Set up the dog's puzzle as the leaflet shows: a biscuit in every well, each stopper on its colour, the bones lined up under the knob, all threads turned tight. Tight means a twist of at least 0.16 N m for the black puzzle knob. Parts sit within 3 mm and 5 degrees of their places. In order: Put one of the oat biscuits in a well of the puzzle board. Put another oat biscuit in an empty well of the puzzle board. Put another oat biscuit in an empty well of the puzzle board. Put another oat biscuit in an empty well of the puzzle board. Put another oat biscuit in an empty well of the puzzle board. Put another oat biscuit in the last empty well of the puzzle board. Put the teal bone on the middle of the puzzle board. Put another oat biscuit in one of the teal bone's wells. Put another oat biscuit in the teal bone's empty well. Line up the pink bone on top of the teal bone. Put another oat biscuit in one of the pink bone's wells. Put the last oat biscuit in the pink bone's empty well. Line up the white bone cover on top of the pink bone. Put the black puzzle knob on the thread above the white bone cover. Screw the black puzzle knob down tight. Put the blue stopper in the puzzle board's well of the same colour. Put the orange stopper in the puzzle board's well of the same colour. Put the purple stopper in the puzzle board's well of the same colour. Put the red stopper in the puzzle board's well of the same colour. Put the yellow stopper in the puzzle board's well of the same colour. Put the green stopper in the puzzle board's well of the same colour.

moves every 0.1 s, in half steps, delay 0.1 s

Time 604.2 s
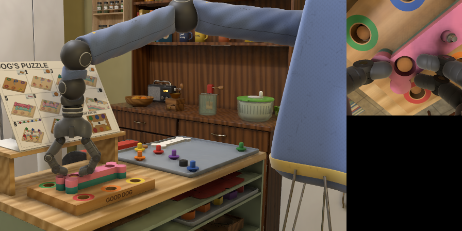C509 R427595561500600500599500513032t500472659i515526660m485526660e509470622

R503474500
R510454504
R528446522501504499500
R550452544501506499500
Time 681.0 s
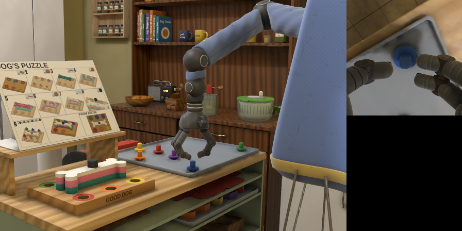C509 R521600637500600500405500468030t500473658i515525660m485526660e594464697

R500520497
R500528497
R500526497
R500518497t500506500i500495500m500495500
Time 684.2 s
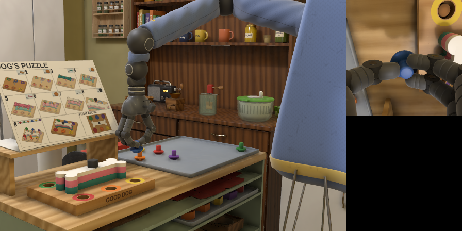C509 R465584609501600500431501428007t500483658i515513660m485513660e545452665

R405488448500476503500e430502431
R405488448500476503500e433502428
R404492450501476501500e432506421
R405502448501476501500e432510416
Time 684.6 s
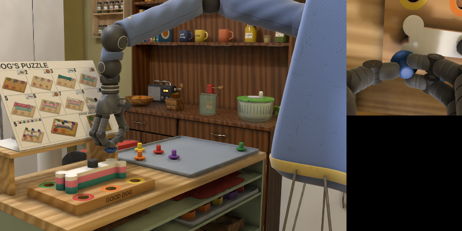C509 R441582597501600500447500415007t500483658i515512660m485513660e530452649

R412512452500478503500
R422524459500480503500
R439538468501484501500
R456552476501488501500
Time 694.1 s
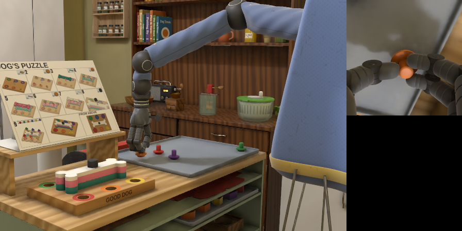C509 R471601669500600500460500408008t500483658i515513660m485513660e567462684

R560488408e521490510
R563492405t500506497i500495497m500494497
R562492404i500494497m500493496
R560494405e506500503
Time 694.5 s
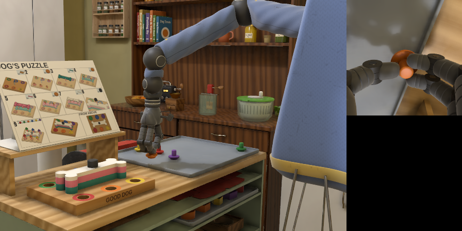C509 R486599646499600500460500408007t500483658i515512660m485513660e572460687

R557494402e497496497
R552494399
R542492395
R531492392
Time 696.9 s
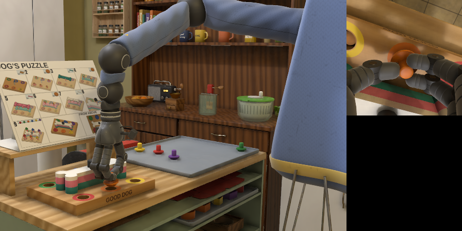C509 R455598561499600499460499408007t500483658i515512660m485513660e518464637

R503518500492500509500
R501520501493500507500
R501518499
R501510496
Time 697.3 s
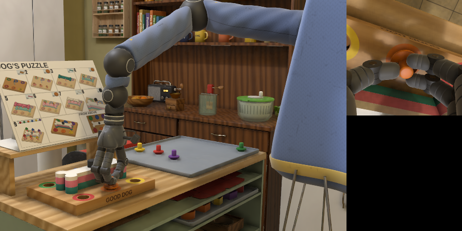C509 R455602562495600495460494409007t500483658i515512660m485513660e520469642

hold
hold
hold
hold
hold
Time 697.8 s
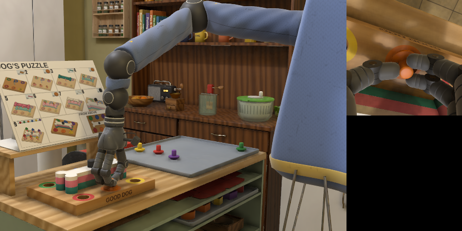C509 R455602562495600495460494409007t500483658i515512660m485513660e520469642

R501500499
hold
hold
Rt500504499i500496498m500494497
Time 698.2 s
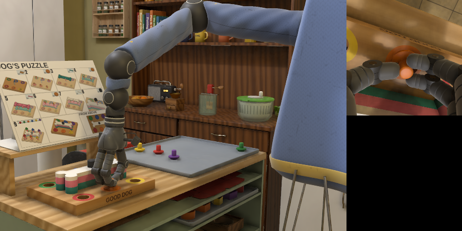C509 R455602562495600495460494409007t500483658i515512660m485513660e521469642

R500498497t500501500i500499500m500498499
Rt500499500i500501500m500501500
R500498497t500498500i500502500m500502500
Rt500497500i500503500m500504500
Rt500496500i500504500m500505500
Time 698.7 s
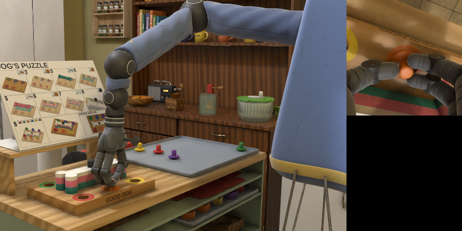C509 R455602562495600495460494409012t500481658i515514660m485515661e520469642

Rt500490501i500513500m500512500
Rt500493500i500511500m500509500
Rt500496500i500508500
Ri500502500
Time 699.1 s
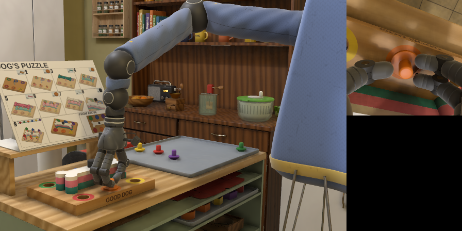C509 R455602562495600495460494409030t500473659i515526660m485526661e520469642

hold
R501488499
R503466500e507476504
R511450511e517464514
R533452535e536468541
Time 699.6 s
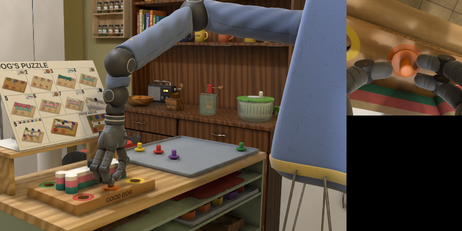C509 R456597563495600496460494409030t500473659i515526660m485526661e522464643

R551466559e551476562
R563486576e560484570
R570500583
R571502582
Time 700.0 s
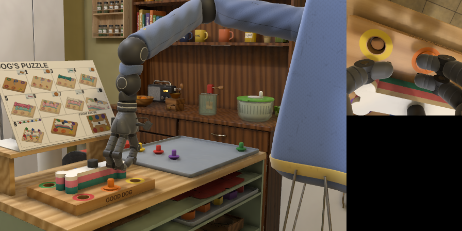C509 R467593576494600496460494409030t500473659i515526660m485526661e535460658

R568502582e572498572
R567502583e575498569
R564502583e578498566
R560504587e581502563
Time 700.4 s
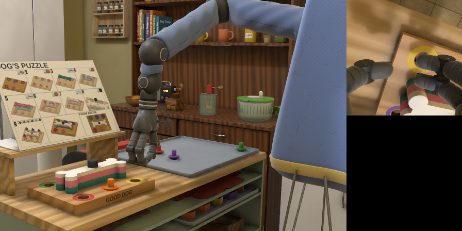C509 R483594597494600495460493409030t500473659i515526660m485526661e552459674

R554504593e582498556
R547502597503500497500
R542500597
R536502600
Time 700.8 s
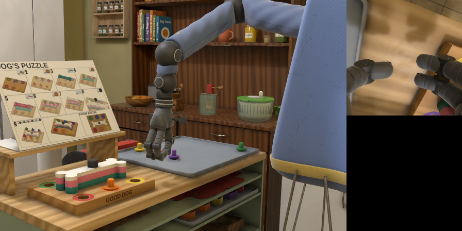C509 R494595618495600496460495409030t500473659i515526660m485526661e570459685

R530504600503500497500e569504538
R525502603e562496528
R517500605503500497500e555500524
R513500606503500497500e550506521
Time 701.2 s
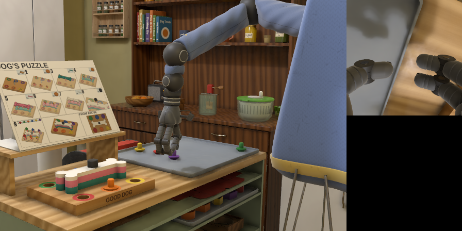C509 R499596639497600497460496408030t500473659i515526660m485526661e585458692

R510500606503500497500e543502517
R509502607503500497500e541502515
R509502605504500499500e531504511
R509502602506500497500
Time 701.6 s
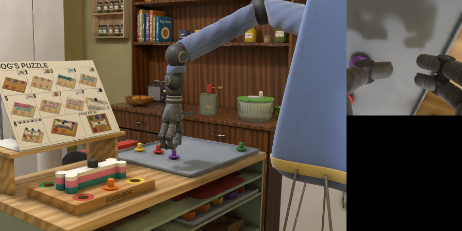C509 R502597665499600498460498408030t500473659i515526660m485526661e594458696

R505504586e523530514
R503516559e518546515
R504522533e507540510
R501512510
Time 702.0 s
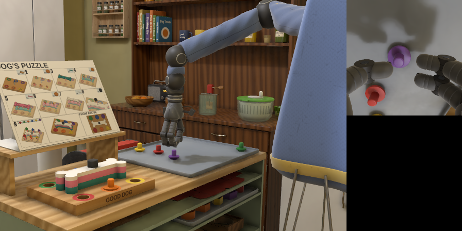C509 R503600680500600499460499408030t500473659i515526660m485526661e598464698

hold
hold
R500496497
R501502499
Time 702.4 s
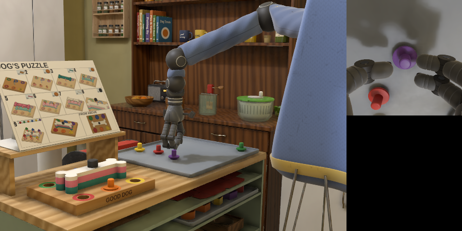C509 R503601680500600500460500408030t500473659i515526660m485526661e598465698

R501516499
R500526497
R500526497
R500518497t500506500i500495500m500494500
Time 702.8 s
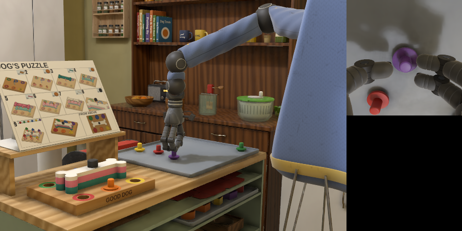C509 R503606680500600500460500408030t500473659i515526660m485526661e597468699

R501508496
R500500497i500495500
R500498497t500503500i500495500m500494500
Ri500495500m500494500
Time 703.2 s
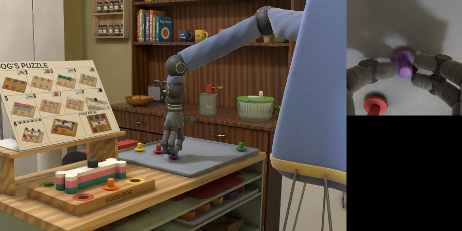C509 R503608680500600500460500408019t500479659i515520660m485520661e597469699

Rt500502500i500495500m500494500
Rt500503500i500495500m500494500
Rt500504500i500495500m500494500
Rt500499500i500495500m500498500
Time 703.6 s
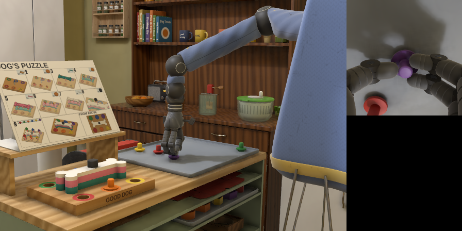C509 R503608680500600500460500408010t500481659i515514660m485513661e597469699

Rt500500499i500499499m500498499
Rt500503497i500498498m500497497
Rt500506497i500498498m500496497
hold
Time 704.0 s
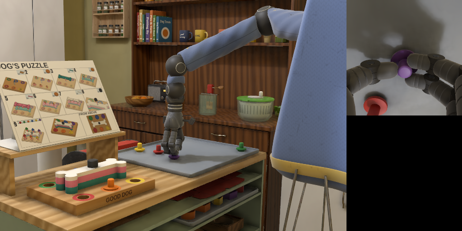C509 R503608680500600500460500408009t500481658i515513660m485512660e597469699

Rt500505498i500497498m500496498
hold
R500494497
hold
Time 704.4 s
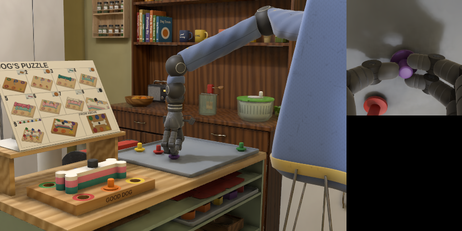C509 R503607680500600500460500408008t500482658i515513659m485512660e597469699

hold
hold
R499476493
R491454486
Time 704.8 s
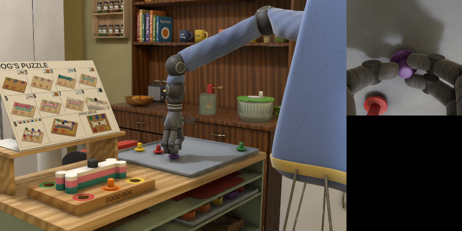C509 R502606680500600500460500408008t500482658i515513659m485512660e597468699

R470452462i500496498m500495498e469476486
R449466435e435484475
R433476423t500505498e422492471
R432480421e423498469
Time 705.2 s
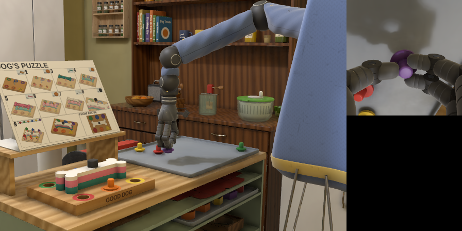C509 R491598666500600500460500408007t500483658i515513659m485511660e587463694

R435482421e423500466
R435480421e423500464
R435478421e423500461
R433480420500498500500e423502458
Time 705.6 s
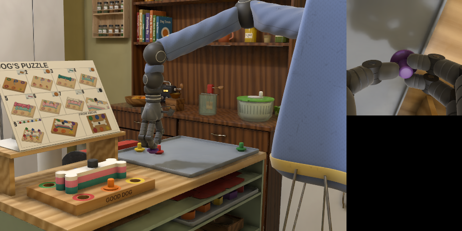C509 R478594652500600500460500408007t500483658i515513660m485512660e570462686

R433482420e422504454
R430482420e425502451
R432480418t500504499e429500449
R435480421e430502448
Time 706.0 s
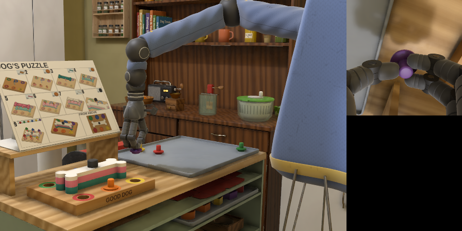C509 R463591635500600500461500408007t500483658i515513660m485512660e554461676

R435480421e430504445
R433482420e432502441
R433490420
R436498425
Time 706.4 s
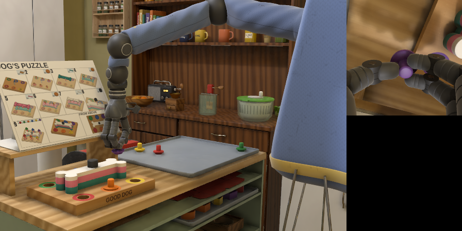C509 R447588617501600500461500408007t500483658i515513660m485512660e539461663

R447518437
R460534452
R477542472
R490536487500498503500
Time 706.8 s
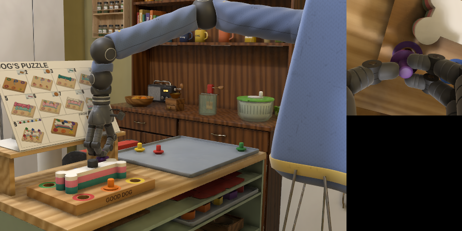C509 R439595609501600500461500408007t500483658i515513660m485512660e530467654

R499520493
R501504496
hold
hold
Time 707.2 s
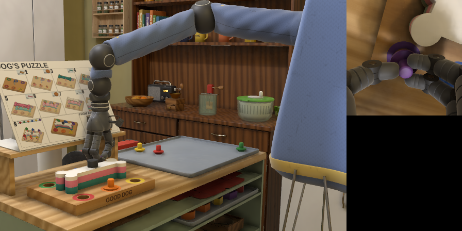C509 R439598608500600500462500408007t500483658i515513660m485512660e529469654

R503508500499500507500
R504518501496500513500e523518531
R504522501496500510500e517516523
R503518500e503516506
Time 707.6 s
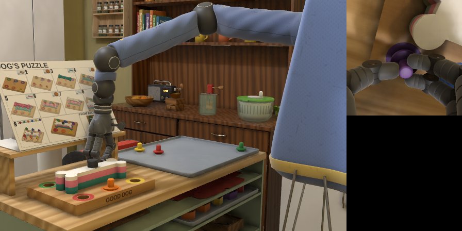C509 R439602609494600498462495408007t500483658i515513660m485512660e533471658

R501510496e499514501
hold
hold
hold
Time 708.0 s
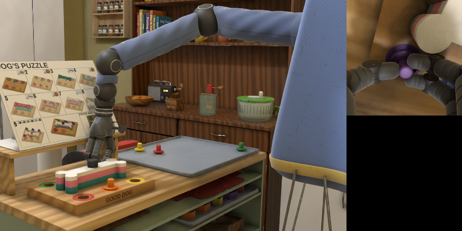C509 R439602608493600498462495408007t500483658i515513660m485512660e533472658

hold
hold
Rt500502499i500498499m500498499
Rt500500499i500499500m500499500
Rt500498500i500502500m500502500
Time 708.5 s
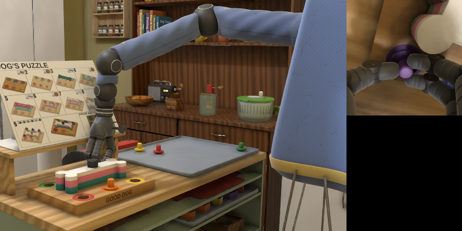C509 R439602609493600497462495408008t500482658i515513660m485512661e533472658

Rt500497500i500503500m500503500
Rt500496500i500505500m500504500
Rt500493500i500509500m500511500
Rt500493500i500510500m500512499
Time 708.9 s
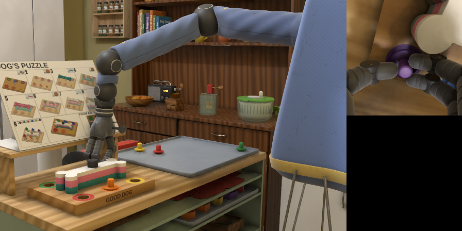C509 R439602609493600497462495408018t500477658i515518660m485517661e533472658

hold
Rt500498500
Rm500501500
R500492497
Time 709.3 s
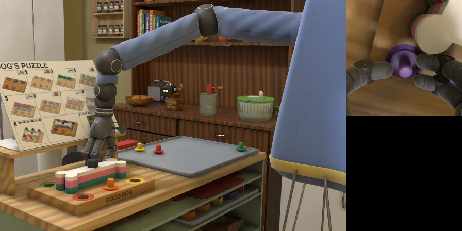C509 R439602608493600497462495408031t500473658i515526660m485526660e533472658

R500474497
R506454500
R520442511
R536440530
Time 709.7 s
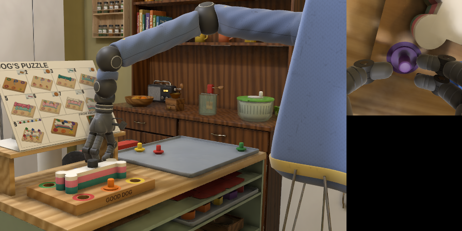C509 R440596609493600498462495408031t500473658i515526660m485526660e536467661

R555460549e553474546
R571482562e567482558
R577498567499502499500e568498559
R577504567e570504558
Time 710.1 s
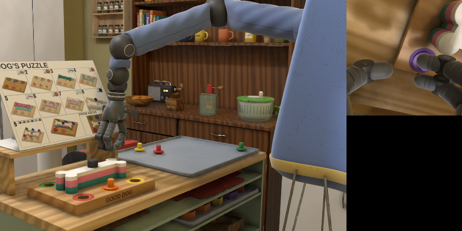C509 R453589620493600498462495408031t500473658i515526660m485526660e550463673

R572506569e570502552
R570506572
R565506576501500499500
R561506580
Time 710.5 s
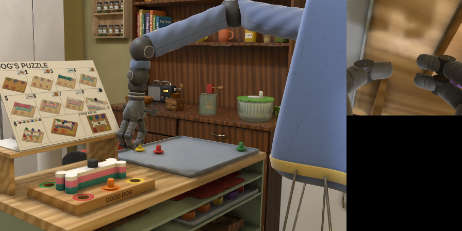C509 R468591636493600497461495408031t500473658i515526660m485526660e566463684

R553508583501500496500e561502535
R546508590e554500528
R536506592501502496500e547504524
R529506593e540506520
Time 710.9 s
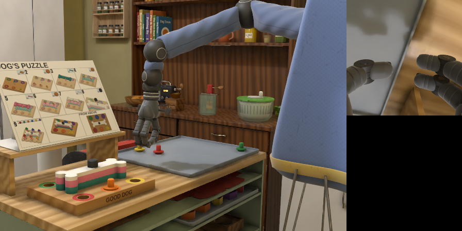C509 R480594658495600498461496408031t500473658i515526660m485526660e579463691

R522504597503500497500
R515504599503500497500
R512506599503502494500
R510506598e503508503
